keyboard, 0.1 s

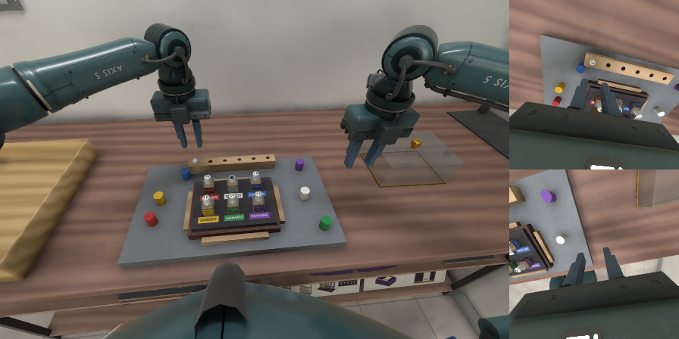R 219 317 340, 0 100 0, 100 0 10, 34. L -151 332 423, 0 100 -1, 100 0 10, 25. Base. Camera 475, 0 71 70, 100 0 0

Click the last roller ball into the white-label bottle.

L> a3 f13 w4
